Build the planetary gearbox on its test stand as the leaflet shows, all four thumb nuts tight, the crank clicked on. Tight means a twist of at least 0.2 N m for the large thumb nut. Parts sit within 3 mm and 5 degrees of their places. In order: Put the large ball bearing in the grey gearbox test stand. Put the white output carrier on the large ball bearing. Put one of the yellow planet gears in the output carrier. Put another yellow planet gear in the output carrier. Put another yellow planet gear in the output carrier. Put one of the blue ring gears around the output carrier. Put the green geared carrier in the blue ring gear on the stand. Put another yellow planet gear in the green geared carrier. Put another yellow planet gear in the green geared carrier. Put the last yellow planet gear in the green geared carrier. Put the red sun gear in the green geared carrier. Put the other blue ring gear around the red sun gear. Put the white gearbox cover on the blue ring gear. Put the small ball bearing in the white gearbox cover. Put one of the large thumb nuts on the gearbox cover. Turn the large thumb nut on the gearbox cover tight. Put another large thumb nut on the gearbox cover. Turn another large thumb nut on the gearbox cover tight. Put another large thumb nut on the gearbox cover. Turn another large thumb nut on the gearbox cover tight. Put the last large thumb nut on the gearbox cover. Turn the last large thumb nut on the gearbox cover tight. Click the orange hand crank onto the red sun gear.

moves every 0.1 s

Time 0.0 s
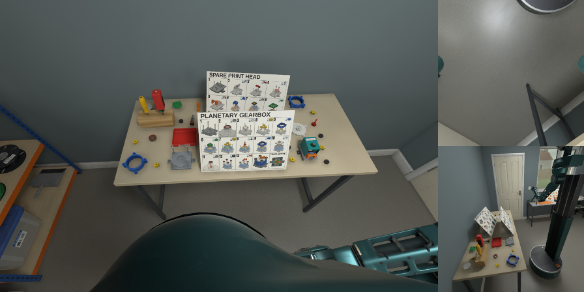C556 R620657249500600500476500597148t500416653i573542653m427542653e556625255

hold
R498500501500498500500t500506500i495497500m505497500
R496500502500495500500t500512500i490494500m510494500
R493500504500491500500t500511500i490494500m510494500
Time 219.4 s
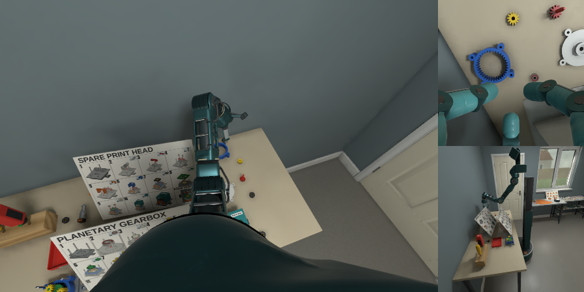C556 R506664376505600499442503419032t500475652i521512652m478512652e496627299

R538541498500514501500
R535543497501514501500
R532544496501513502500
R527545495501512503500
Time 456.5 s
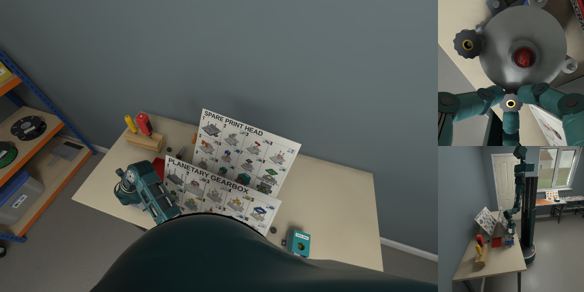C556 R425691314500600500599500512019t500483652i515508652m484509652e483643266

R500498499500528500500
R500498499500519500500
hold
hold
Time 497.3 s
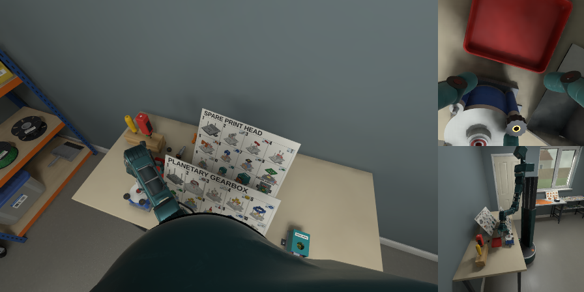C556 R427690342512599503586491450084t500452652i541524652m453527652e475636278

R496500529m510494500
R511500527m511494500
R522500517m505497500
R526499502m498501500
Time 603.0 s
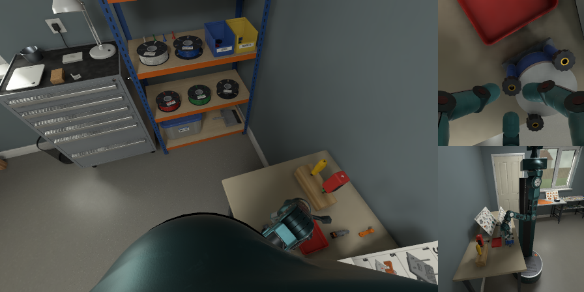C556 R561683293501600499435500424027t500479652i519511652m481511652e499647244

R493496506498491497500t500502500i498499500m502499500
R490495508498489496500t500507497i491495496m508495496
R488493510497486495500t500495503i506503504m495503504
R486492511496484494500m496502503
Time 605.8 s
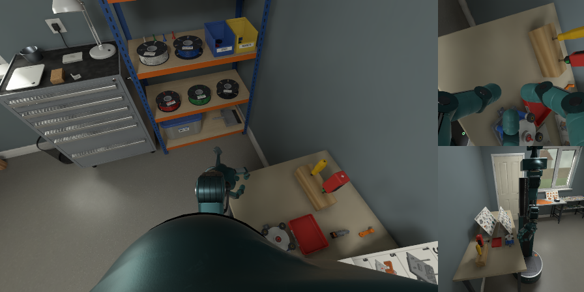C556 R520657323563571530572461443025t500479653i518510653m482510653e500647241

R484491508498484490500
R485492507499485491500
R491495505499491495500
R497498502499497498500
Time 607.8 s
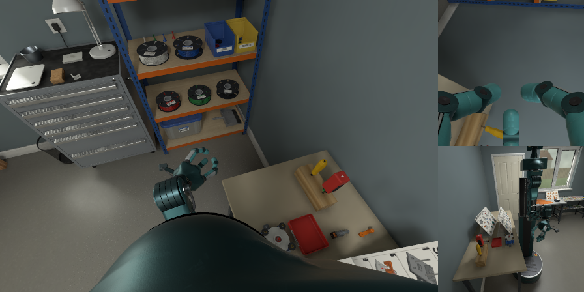C556 R491642336545537582552415510025t500479653i518510653m482510653e499647245

R481492506500485489500
R482491506500485489500
R481491506500485489500
R481491506500485488500
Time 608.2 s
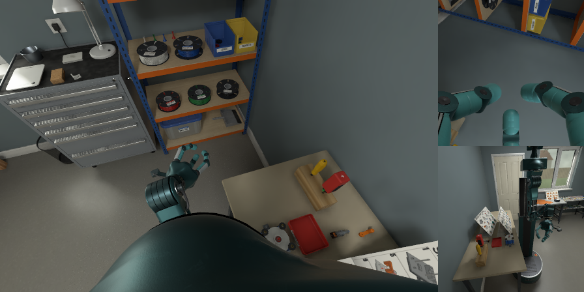C556 R483638339531530590534408519025t500479653i518510653m482510653e498647247

R481492505500485488500
R481492505501485488500
R480491505501485488500
R480491505501485488500
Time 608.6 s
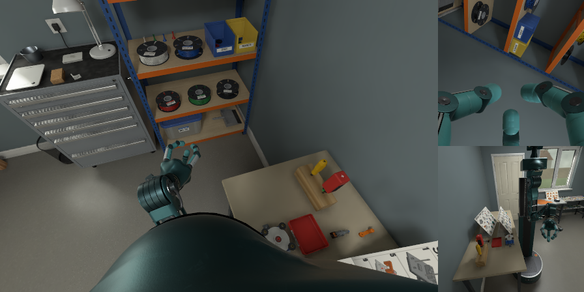C556 R474635341516525596512404523025t500479653i518510653m482510653e496647249

R480491505501485488500
R480492505501485489500
R480491505501486489500
R481492505501486489500
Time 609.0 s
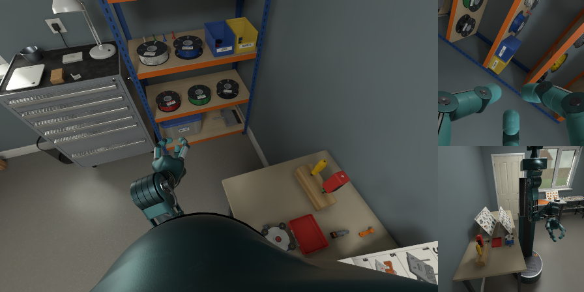C556 R465631343499522597491403522025t500479653i518510653m482510653e494647252

R483493504501488490500
R487494503501491492500
R491496502501494494500
R494497502500496497500
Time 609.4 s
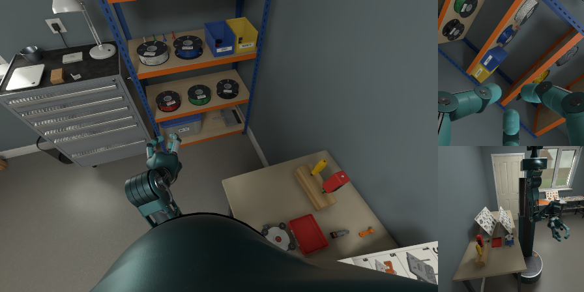C556 R460629344489522597478404519025t500479653i518510653m482510653e491646255

R496498501500497498500
R497499501500497498500
hold
hold
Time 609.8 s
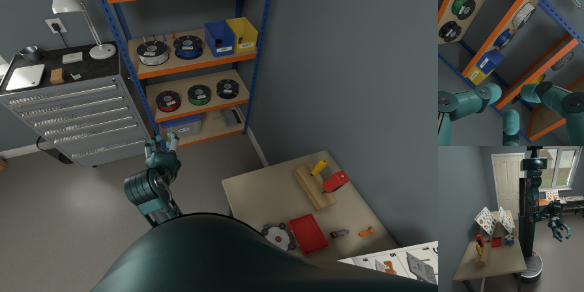C556 R458628345486522597475405518025t500479653i518510653m482510653e491646256

R500499500
hold
B500500499
B499500493
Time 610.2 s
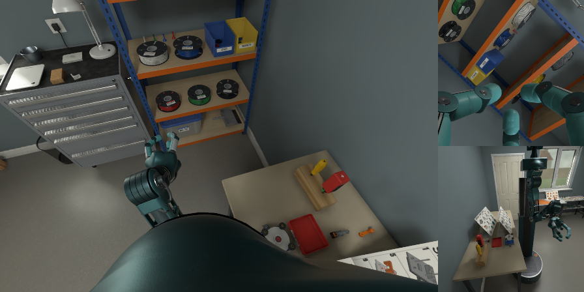C556 R458628345487522597475405518025t500479653i518510653m482510653e490646256

B498500482
B496500467
R501500500 B495500454
R502500500 B494500443
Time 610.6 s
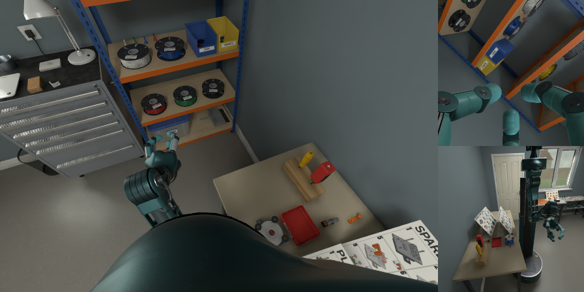C556 R459628345487522597475405518025t500479653i518510653m482510653e490646256

B493500435
B492501428
B492501423
R501500500500501500500 B491501422
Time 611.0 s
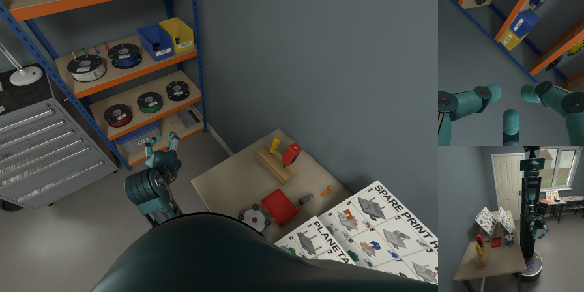C556 R459628345487522597475405518025t500479653i518510653m482510653e490646256

R501500500 B491501423
B492501426
B493501431
R499500500 B493501440
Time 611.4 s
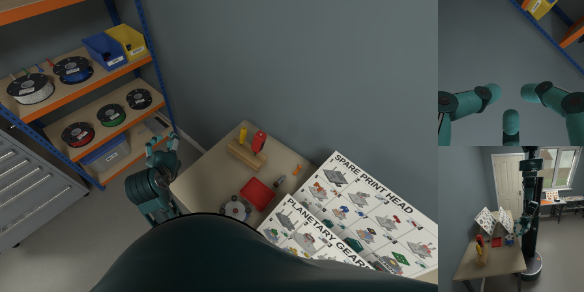C556 R459628345487522597475405519025t500479653i518510653m482510653e490646256

B494500450
B496500462
R499500499 B498500474
B499500487
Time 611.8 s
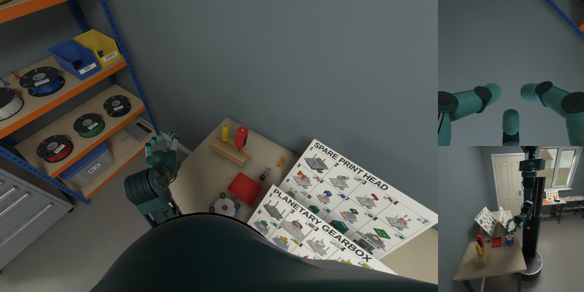C556 R459628345487522597475405518025t500479653i518510653m482510653e490646256

R498500500500499500500
hold
hold
hold
hold
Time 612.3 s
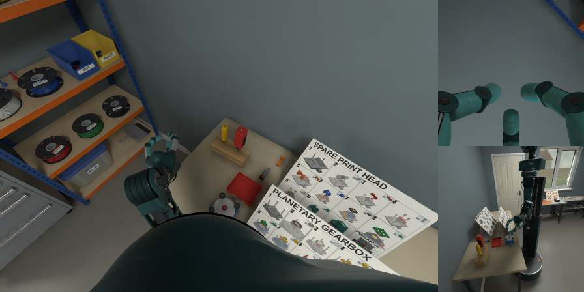C556 R458628344486522597475405518025t500479653i518510653m482510653e491646256

hold
B502500495
B506500485
B512500472
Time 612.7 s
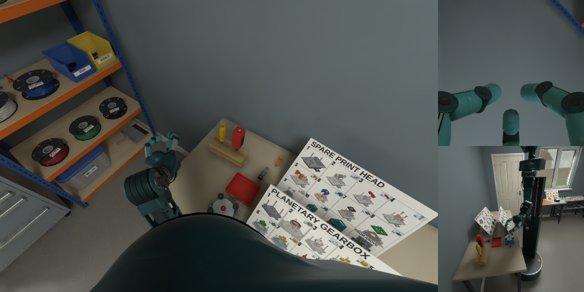C555 R458628345486522597475405518025t500479653i518510653m482510653e490646256

R501501502 B517499460
B521499448
R501501503 B525499439
B529498432
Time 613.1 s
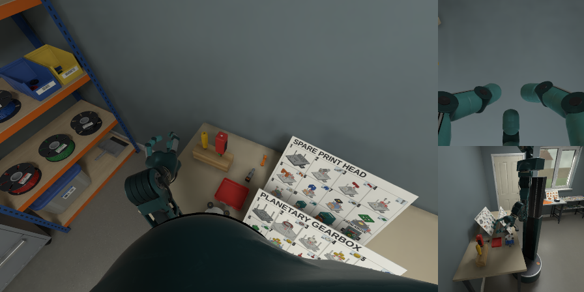C556 R459628345486522597475405518025t500479653i518510653m482510653e491646254

B531498425
R501500501 B533498422
B534497420
B534497419
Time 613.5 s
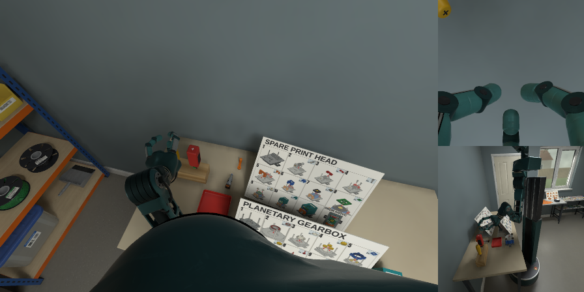C556 R459628345486522597475405518025t500479653i518510653m482510653e491646256

R501500501 B532497423
B530498429
B528498435
B525498442
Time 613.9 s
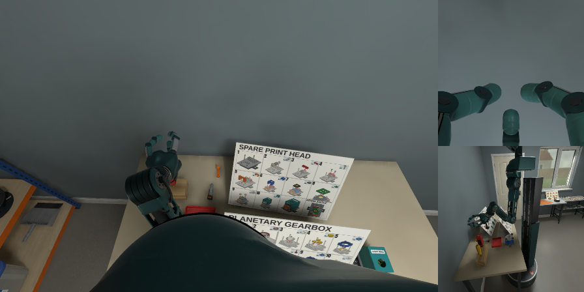C556 R459628345486522597475405518025t500479653i518510653m482510653e490646254

B520499452
R499500499 B515499464
B511499475
B506499487
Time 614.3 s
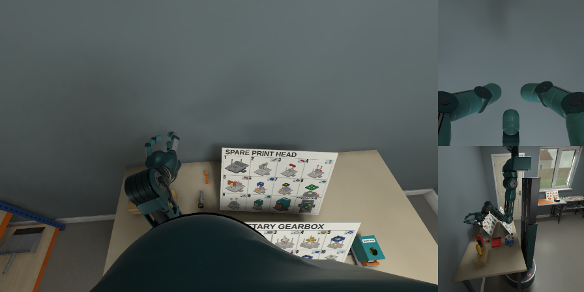C556 R459628344486522597475405518025t500479653i518510653m482510653e491646255

R499499498
R499499498
hold
hold
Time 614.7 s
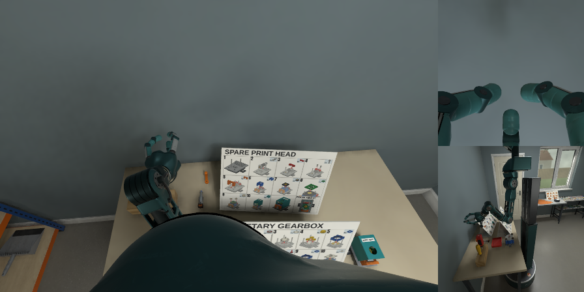C556 R458628345486522597475405518025t500479653i518510653m482510653e491646256

hold
R501505503498499498500 B500500500
R502510504496497496500
R504516507494496493500
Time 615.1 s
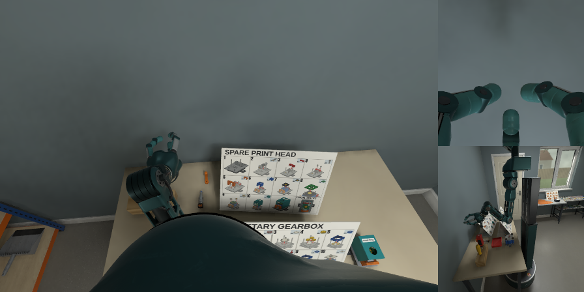C556 R459631345485526595471407521025t500479653i518510653m482510653e491646256

R506521510492495490500
R508525513490493489500
R508527514489492488500
R507529513489492488500
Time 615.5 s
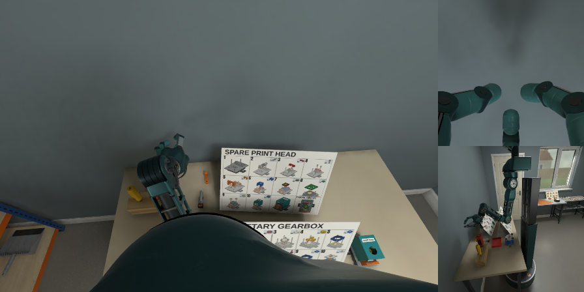C556 R462642351481542589454417530025t500479653i518510653m482510653e490645260

R506529512489492488500
R503529512489492487500
R501530511489493487500
R498531510489494487500
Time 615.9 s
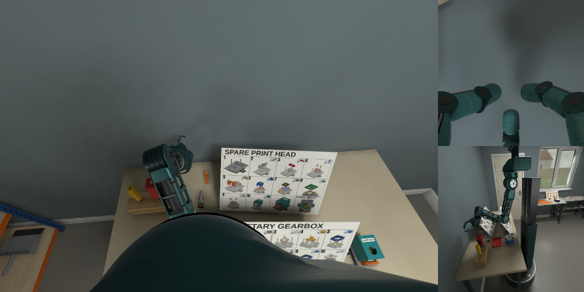C556 R463656355481559579436432535025t500479653i518510653m482510653e489644265

R496531509488494487500
R495531508488494487500
R496530507487494488500
R499529505487494489500
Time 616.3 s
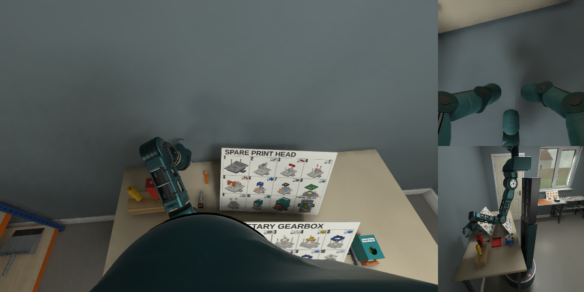C556 R461669358487575565422452540025t500479653i518510653m482510653e485641272

R503527503487493489500
R508526500486493490500
R513524497486493491500
R516523495486493491500
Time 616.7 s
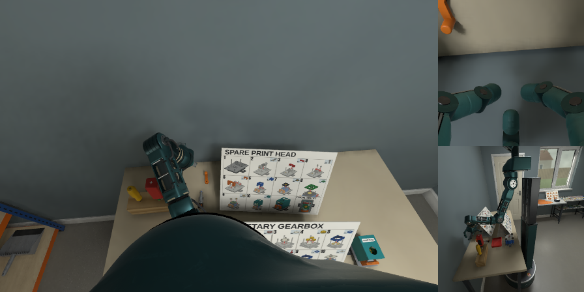C556 R465680357493588548412472538025t500479653i518510653m482510653e483638278

R519521494485493491500
R521518495485494492500
R525516495484494493500
R528513496484493494500
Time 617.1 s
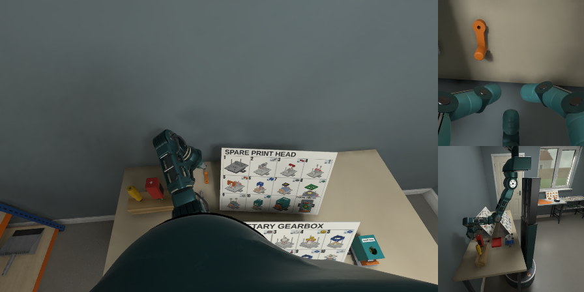C556 R475688355499597526406490534025t500479653i518510653m482510653e483636284

R530512497484493495500
R528512500485493497500
R524513502486494498500
R514514503491496499500
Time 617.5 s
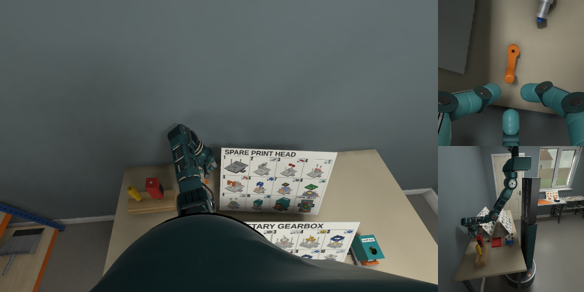C556 R486694354502600505403501526025t500479653i518510653m482510653e486632291

R505515502
R500511500
R500504499
hold
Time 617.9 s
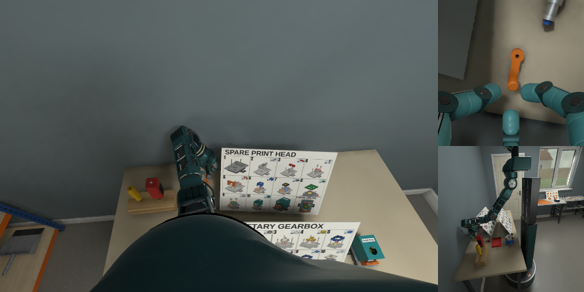C556 R487697354502600504403501525025t500479653i518510653m482510653e486630293

hold
R499509500
R499518501
R499521501
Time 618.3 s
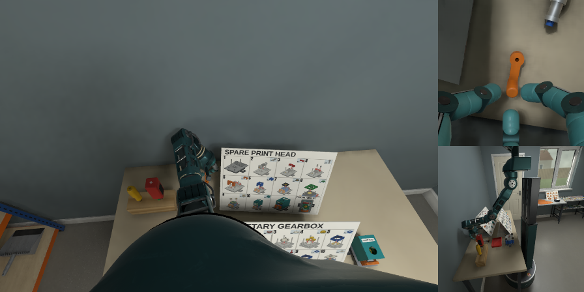C556 R486702354502600504403501525025t500479653i518510653m482510653e486630294

R499519500
R500515500
R500510500
R500505500
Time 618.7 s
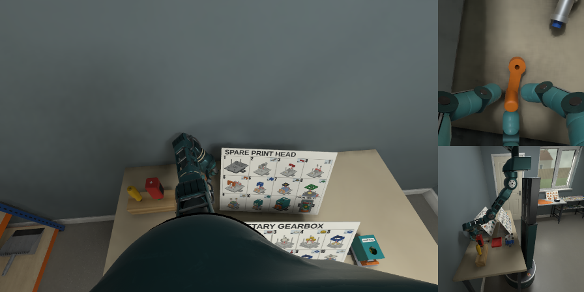C556 R486708354502600504403501525025t500479653i518510653m482510653e485628296

hold
R500500500
hold
Rt500504500i497498500m503498500
Rt500506500i495497500m505497500
Rt500506500
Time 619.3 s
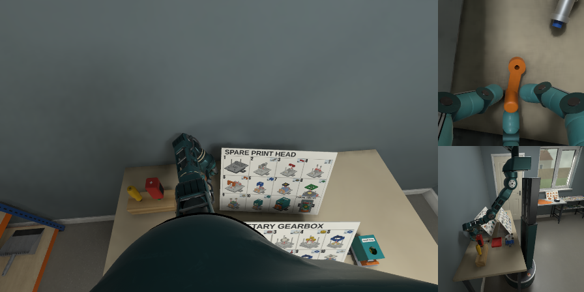C556 R486708354502600504403501525022t500481653i517510653m483510653e485628297

Rt500506500i495497500m505497500
Rt500506500i495497500m505497500
Rt500501500i495497500m503498500
Rt500504498i495497497m505497497
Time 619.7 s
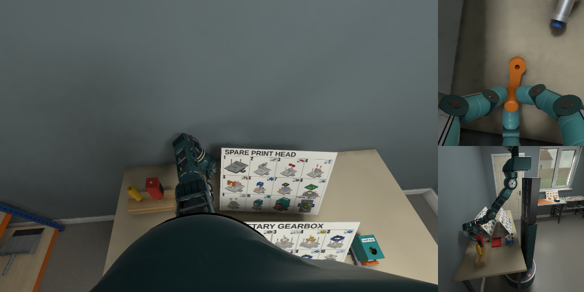C556 R486708354502600504403501525012t500486654i513507654m488507654e485628297

Rt500507496i492495494m509495494
Rt500510494i489493492m512493492
hold
hold
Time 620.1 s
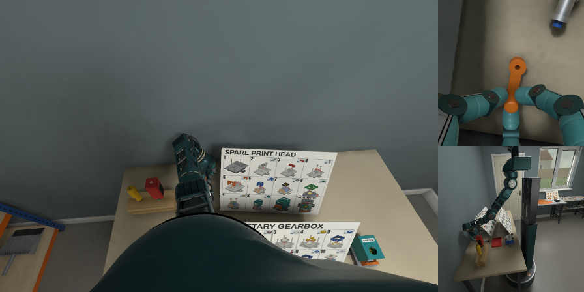C556 R486708354502600504403501525010t500487652i512507652m489507652e485628296

Rt500508496
hold
R500498500
R500489501
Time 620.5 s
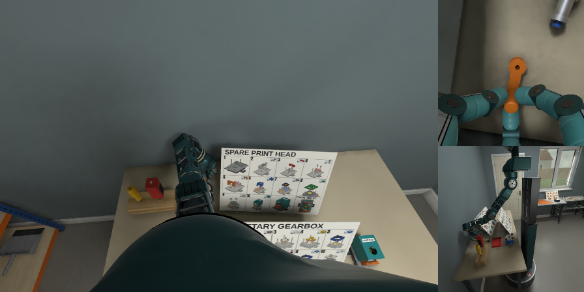C556 R486707354502600504403501525010t500487652i512507652m489507652e485628296

R500479500
R498473499500498499500
R495472498500494499500
R489472499499489500500
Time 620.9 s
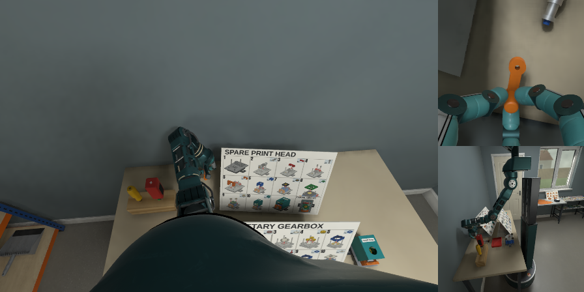C556 R485696354503600505402502519010t500487652i512507652m489507652e485631293

R485473499498484500500
R482473501498482500500
R482473502499481500500
R482472502499481500500
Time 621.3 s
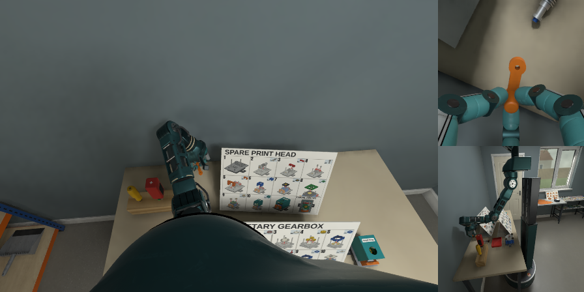C556 R478686354502600503400502497010t500487652i512507652m489507652e483632290

R482472500499481500500
R482471499499481500500
R483471498499481500500
R483471497500481499500
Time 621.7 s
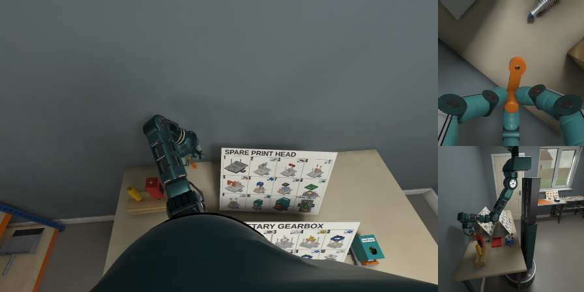C556 R470672354501600502406502466010t500487652i512507652m489507652e480632289

R483472496501482499500
R485475495501484499500
R487478496501486500500
R491484497500489500500
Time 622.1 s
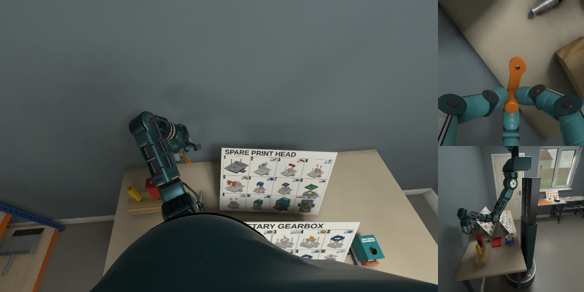C556 R464662352501600504416504445010t500487652i512507652m489507652e477632287

R494489498500493500500
R497495499500496500500
hold
R500500500500500500500
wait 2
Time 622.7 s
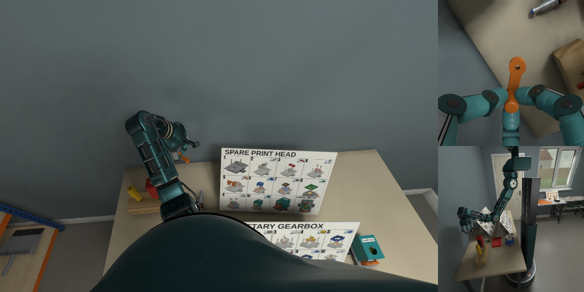C556 R463660352502600504419504441010t500487652i512507652m489507652e476632287

B495500500
B486500501
B475500501
B465500501
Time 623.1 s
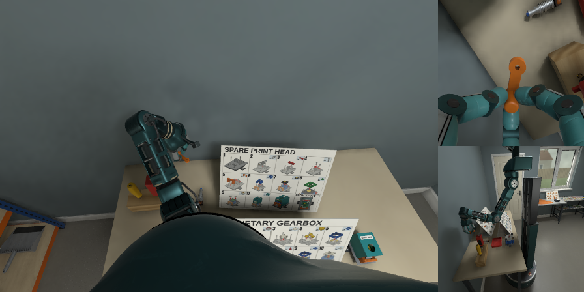C556 R463661351502600504419504441010t500487652i512507652m489507652e477632285

B456500502
B448500503
B441500503
B436500503
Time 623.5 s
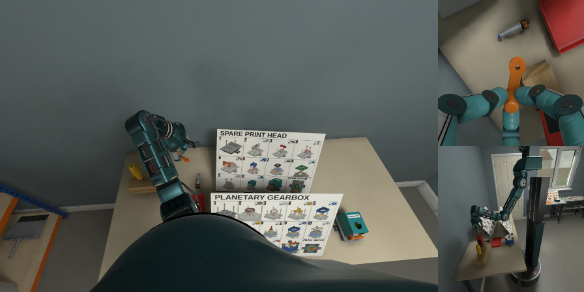C556 R463660352502600504419504441010t500487652i512507652m489507652e476632287

B432500504
B430500504
B429500504
B430500504
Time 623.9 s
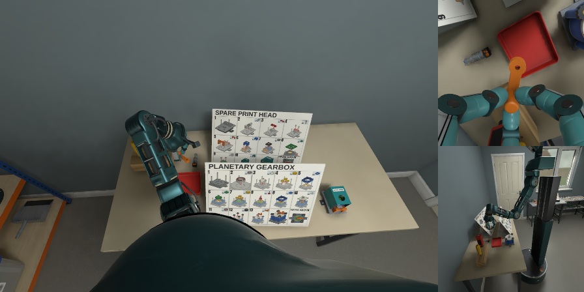C556 R463660352502600504419504441010t500487652i512507652m489507652e476632287

B433500504
B438500504
B444500504
B451500503
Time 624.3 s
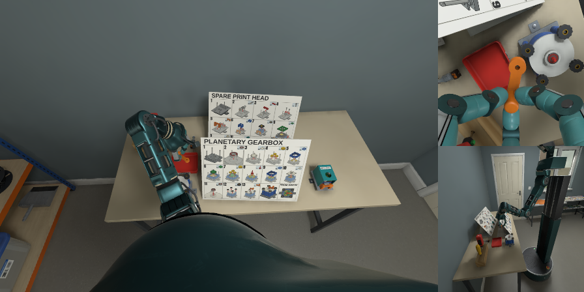C555 R463660352501600505419504441010t500487652i512507652m489507652e477632285

B459500502
B468500502
B478500502
B489500501
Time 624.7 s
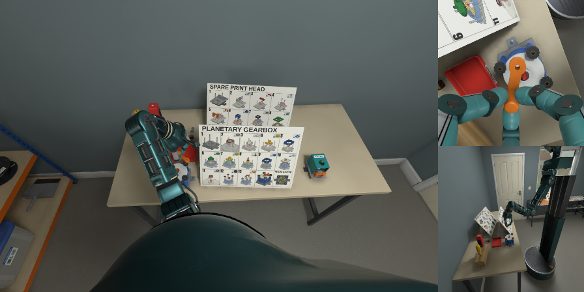C555 R463660352501600505419504441010t500487652i512507652m489507652e476632287

hold
hold
hold
hold
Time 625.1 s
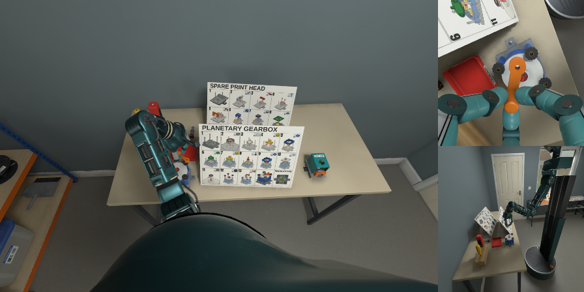C556 R463660351502600504419504441010t500487652i512507652m489507652e476632286

hold
hold
hold
hold
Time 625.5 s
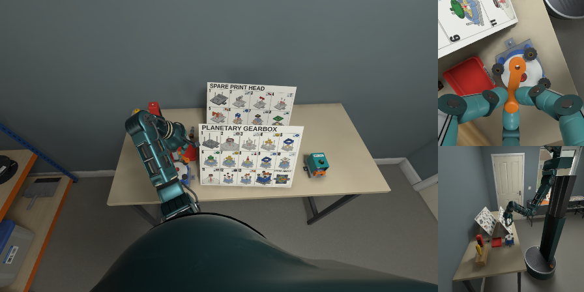C556 R463660352501600504419504441010t500487652i512507652m489507652e476632287

hold
R497503502500503500500
R495506503499507501500
R491510505499511501500
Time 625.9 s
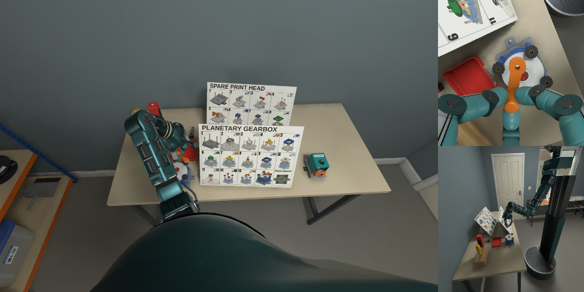C556 R462661352502600504417504444010t500487652i512507652m489507652e475631288

R489513508499514501500
R487516510500515501500
R487516510500516501500
R487516508500517501500
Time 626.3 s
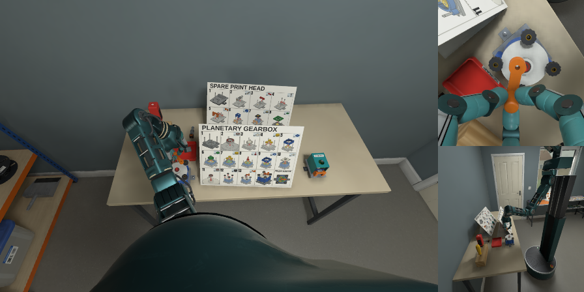C556 R457668356501600503407501464010t500487652i512507652m489507652e472627293

R488515507501517501500
R490515506502515501500
R492514504501514501500
R495514502501510500500
